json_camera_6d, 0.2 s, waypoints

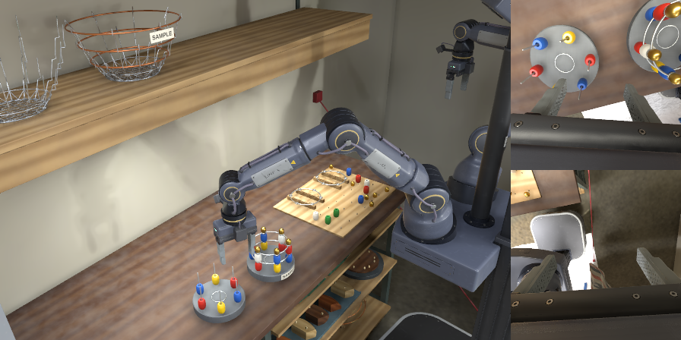R 747 -294 1731, 5 87 48, 73 -36 58, 110. L -51 238 1309, 4 88 48, 90 -25 37, 78. Base. Camera 993, -4 -87 -48
{"right": {"position": [0.747, -0.294, 1.731], "rotation": [-0.687, -0.324, 0.651, 0.726, -0.364, 0.584], "gripper": 0.110}, "left": {"position": [-0.051, 0.238, 1.309], "rotation": [-0.439, -0.416, 0.796, 0.897, -0.245, 0.367], "gripper": 0.078}, "base": [0.000, 0.000, 0.000]}

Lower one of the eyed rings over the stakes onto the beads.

{"right": {"position": [0.748, -0.294, 1.731], "rotation": [-0.687, -0.325, 0.650, 0.725, -0.363, 0.585], "gripper": 0.110}, "left": {"position": [-0.025, 0.213, 1.356], "rotation": [-0.323, -0.447, 0.834, 0.945, -0.193, 0.263], "gripper": 0.078}, "base": [0.000, 0.000, 0.000]}
